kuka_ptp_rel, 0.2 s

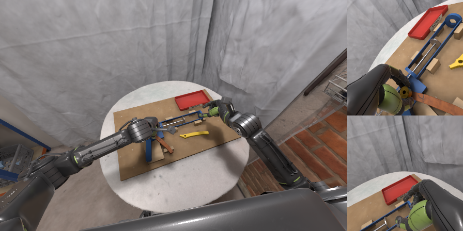R joints -2 38 -8 129 20 -59 84, 467 -213 150, 42 62 -66, 82 -57 -1, 22, tips 15 21 124, 16 73 125, 7 44 74, -10 40 66, -21 39 60. L joints 44 25 -71 114 17 -87 66, 431 27 66, 0 0 -100, -99 16 0, 24, tips 16 -28 124, 24 -66 125, 6 -69 125, -10 -43 56, -22 -42 51. Torso joints 423. Base. Head -9 52. Camera 96 -13 625, 61 -10 -79, -16 -99 0

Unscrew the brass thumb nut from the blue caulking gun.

R: PTP_REL {A1 0.00, A2 0.02, A3 0.01, A4 -0.12, A5 0.06, A6 0.10, A7 -0.03}
L: PTP_REL {A1 4.45, A2 6.35, A3 -2.49, A4 -1.27, A5 13.86, A6 17.50, A7 -21.80}
L: GRIP(28.9)
L: SET_thumb({thumb_x 0.3, thumb_y 1.3, thumb_z 0.0})
